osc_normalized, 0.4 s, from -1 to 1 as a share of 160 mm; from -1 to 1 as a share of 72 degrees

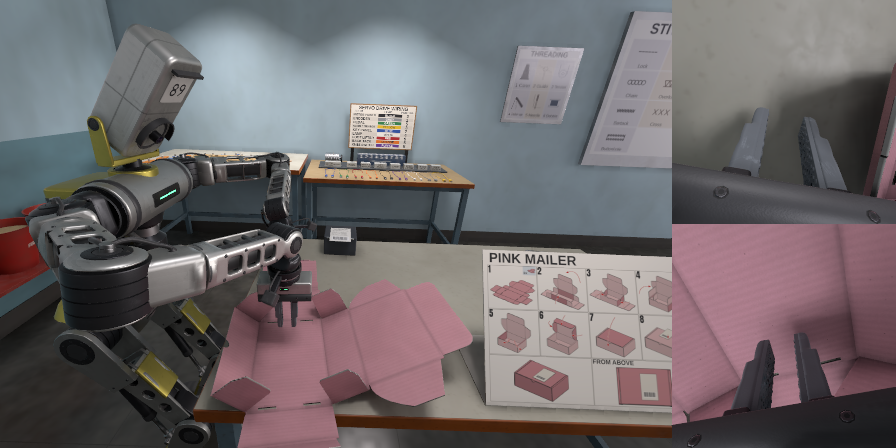R 432 -171 73, 0 7 -100, -100 -7 0, 19. L 419 61 49, 25 -7 -96, 5 -100 8, 28. Base. Camera 533 -716 541, 0 92 -39, 100 1 4

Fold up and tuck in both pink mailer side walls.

[0.000, 0.000, 0.000, 0.000, 0.000, 0.000, 0.65, 0.006, 0.068, -0.118, 0.065, -0.147, 0.018, 0.76, 0.000, 0.000, 0.000]
